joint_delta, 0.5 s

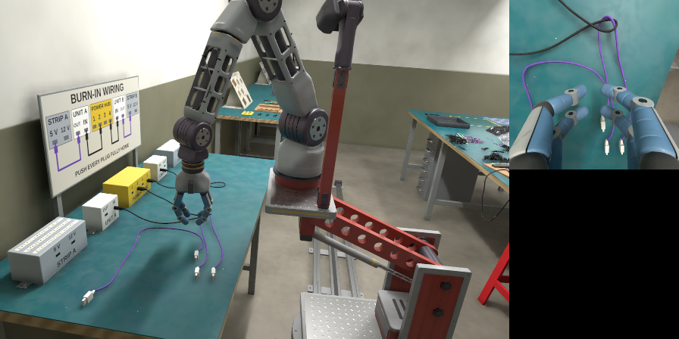R joints -45 29 128 -10 26 -132, 582 275 79, 1 -10 -100, -99 -11 0, 18, tips 19 -17 147, 18 17 147, -18 17 146, -18 -17 146. Torso joints 409. Base. Camera 363 1203 570, 5 -94 -34, -99 -8 6

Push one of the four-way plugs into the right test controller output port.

R488530527473445511501t500500500i500500500m500501500r500500500 B500500500
